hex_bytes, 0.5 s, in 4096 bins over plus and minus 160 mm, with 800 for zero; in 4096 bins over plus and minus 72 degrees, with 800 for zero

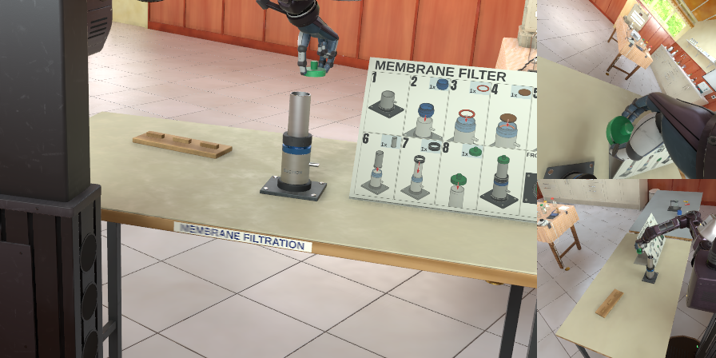R 109 300 1612, 0 100 0, 73 -1 68, 44, tips 13 11 105, 20 68 105, 5 69 105, -9 35 51, -18 34 46. Base. Camera 1342, 2 32 95, 100 -5 0

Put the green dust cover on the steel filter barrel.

6704D683C8047F96FAA13800800800800800800800800800800800800800800800800800800
